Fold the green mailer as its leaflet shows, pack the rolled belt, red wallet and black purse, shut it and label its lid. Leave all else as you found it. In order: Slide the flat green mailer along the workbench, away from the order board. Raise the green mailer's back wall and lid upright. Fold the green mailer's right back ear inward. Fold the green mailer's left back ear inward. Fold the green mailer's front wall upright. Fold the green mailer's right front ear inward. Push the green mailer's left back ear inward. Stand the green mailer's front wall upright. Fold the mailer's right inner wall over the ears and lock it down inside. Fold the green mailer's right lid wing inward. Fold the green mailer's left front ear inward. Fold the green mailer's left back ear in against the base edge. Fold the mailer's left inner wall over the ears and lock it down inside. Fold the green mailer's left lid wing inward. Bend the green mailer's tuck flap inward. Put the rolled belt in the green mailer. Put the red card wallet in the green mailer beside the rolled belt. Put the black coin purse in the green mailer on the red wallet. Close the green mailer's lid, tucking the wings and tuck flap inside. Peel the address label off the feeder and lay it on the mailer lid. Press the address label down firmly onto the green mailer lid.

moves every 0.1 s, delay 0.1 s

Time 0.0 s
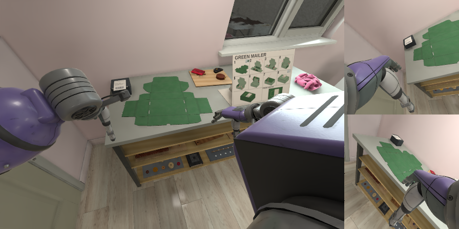C545 R555607338500600500445500584096t515488623i521606624m504606625r487607622e606573257 L447580323500600500555500416096t515512623i521394624m504394625r487393622e403544253 E467546

hold
R500504500 L500505500e503516500
R501513499499500499500e502505500 L500514500499500499500e509544502
R501521499e503510500 L501523500e514564503
R500523499e503514500 L500525500e517568504
R500521500e502516499 L500520500e520563505
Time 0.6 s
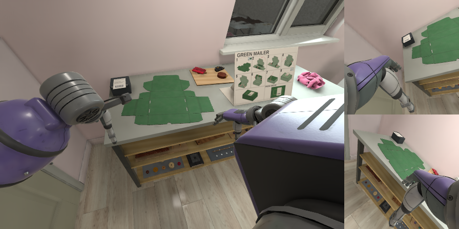C545 R557608335501600498445502584096t515488623i521606624m504606625r487607622e609570254 L449582320501600499555498416096t515512623i521394624m504394625r487393622e410560251 E467546

R499515501501500501500e502515500 L500513500501500501500e521553507
Le522539505
R499500501 L500500500501500501500e516521502
R500499501 Le507506500
R500501500500500500500
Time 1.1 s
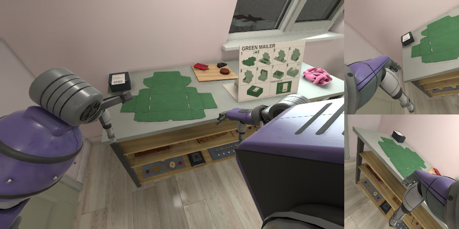C545 R558604334500600500445500584096t515488623i521606624m504606625r487607622e611568252 L450578318500600500555500416096t515512623i521394624m504394625r487393622e420571251 E467546

hold
hold
B504497495
B514491485
B526483471
B536475459
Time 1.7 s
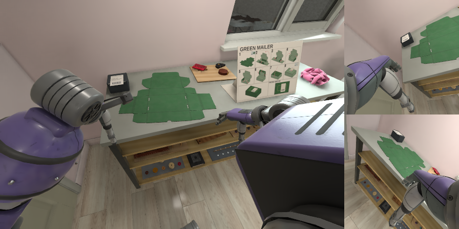C545 R558604334500600500445500584096t515488623i521606624m504606625r487607622e611568254 L450578319500600501555501416096t515512623i521394624m504394625r487393622e420571256 E467546

B543469451
B547465446
B547465446
B543469451
B536475459
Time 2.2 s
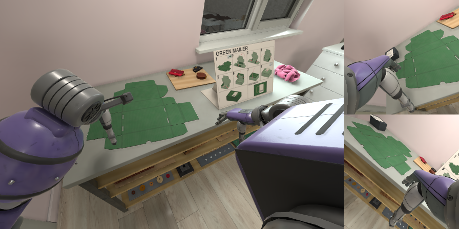C546 R558605334500600499445500584096t515488623i521606624m504606625r487607622e611568252 L450578318500600500555500416096t515512623i521394624m504394625r487393622e421571254 E467546

B527481468
B515489482
hold
hold
hold
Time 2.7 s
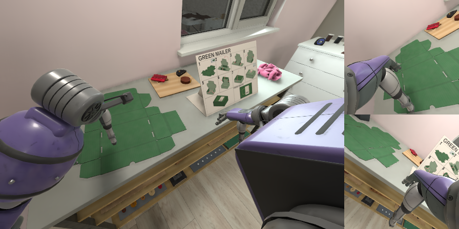C546 R558605334500600499445500584096t515488623i521606624m504606625r487607622e610568252 L450578318500600500555500416096t515512623i521394624m504394625r487393622e420571250 E467546

hold
hold
hold
hold
E501500
E516504
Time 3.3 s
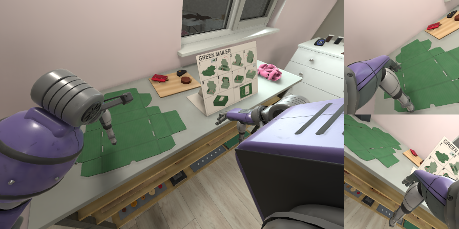C545 R558605334500600500445500584096t515488623i521606624m504606625r487607622e611568252 L450578318500600500555500416096t515512623i521394624m504394625r487393622e420571251 E467546

E544511
E579519
E606526
E616529
E607527
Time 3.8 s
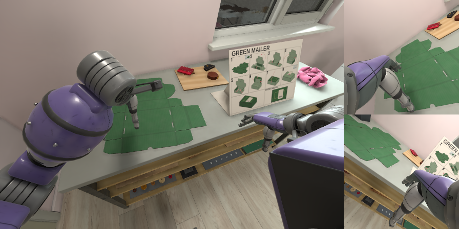C550 R587603311500600500475500597096t515488623i521606624m504606625r487607622e611566217 L479577331500600500525500403096t515512623i521394624m504394625r487393622e430570277 E486550

E580520
hold
hold
hold
hold
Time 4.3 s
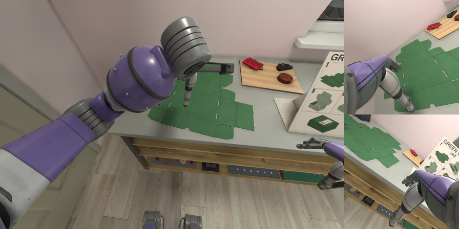C555 R608602280500600500509500600096t515488623i521606624m504606625r487607622e599565183 L513576334500600500491500400096t515512623i521394624m504394625r487393622e448568299 E505555

hold
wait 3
Li501500500r500507501
Li502500500m501500500r500533498
Lm502500500r502562474
Li502500500r502556453
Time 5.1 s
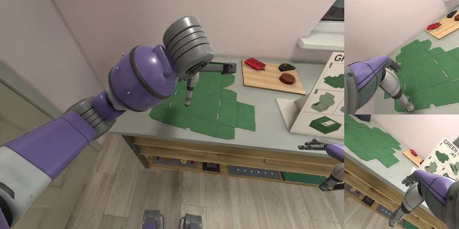C555 R608602279500600500509500600096t515488623i521606624m504606625r487607622e598565182 L513576334500600500491500400096t515512623i523395624m505394625r486429618e448568300 E505555

Lr504531450
Lr502508472
Lr500502491
Lr500500495
R498500506 L497502504
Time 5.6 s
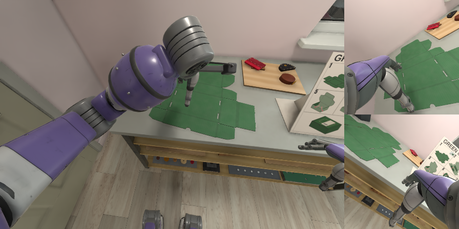C555 R608602279500600500509500600096t515488623i521606624m504606625r487607622e598565182 L513576334500600500491500400096t515512623i524395624m506394625r490461570e448568300 E505555

R493500518499501500500 L491507512499502500500
R488501532498502500500 L483513521497504501500
R483502544497503501500 L476519530496505501500
R481502550496504501500 L473521534497505501500
R480501553496504501500 L471522536497506500500
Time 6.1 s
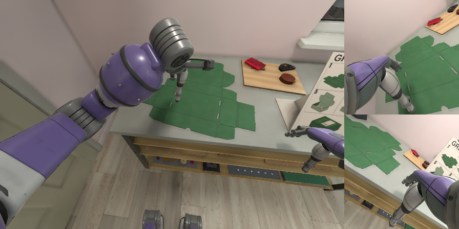C555 R601603297499600495513505599096t515488623i521606624m504606625r487607622e610565202 L504583346499600495484495401096t515512623i524395624m506394625r490460566e439569298 E505555

R480500552497503501500 L472522536497506500500
R482501548497503500500 L473521534497505501500
R483501546498503501500 L474520532497505501500
R482501549498503501500 L473520533497506500500
R480501552497503501500 L472521535497506501500
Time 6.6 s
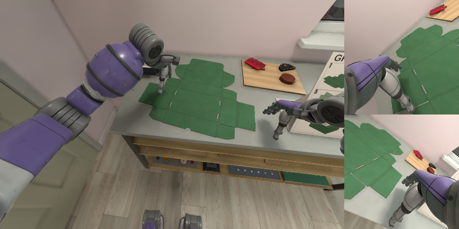C555 R591604323497599488520512597096t515488623i521606624m504606625r487607622e613567235 L489594364497599489474488404096t515512623i524395624m506394625r490460566e431567298 E505555

R479501553497503501500 L472522535497505501500
R479501551497503501500 L474520534497505501500
R484500540498503500500 L480516526498504500500
R489499528 L486511518499503500500
R494500514 L493505508
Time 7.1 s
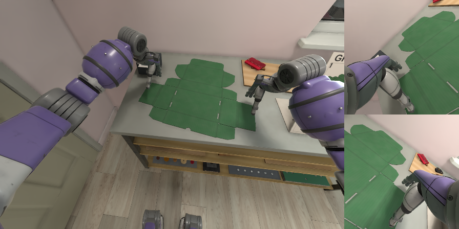C555 R582604345496598483525518595096t515488623i521606624m504606625r487607622e600572261 L477604379494599484466483408096t515512623i524395624m506394625r490460566e433562301 E505555

R498500504500500500500
L501500500500500500500
hold
hold
R501509497 L501508498
